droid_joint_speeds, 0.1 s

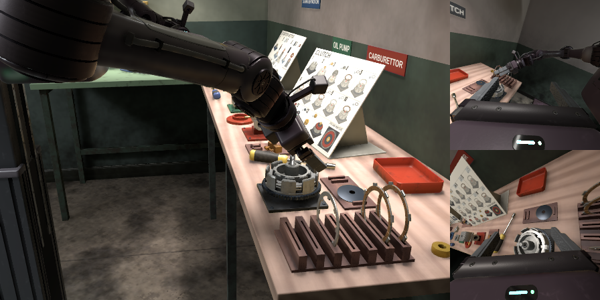R joints 63 73 -85 117 -21 -12 -62, 543 -173 110, 61 49 -63, 17 -85 -50, 110. L joints 28 100 -64 144 12 30 -104, 344 86 271, 27 -96 -7, -93 -28 25, 110. Torso joints 785. Base. Camera 284 -906 388, 12 93 -36, 99 -13 -1

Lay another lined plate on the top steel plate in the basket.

[0.03, -0.01, 0.29, -0.09, -0.55, -0.10, 1.84, 0.00, 0.00, 0.00, 0.00, 0.00, 0.00, 0.00, 0.00, 0.00, 0.000, 0.000, 0.000, 0.00]
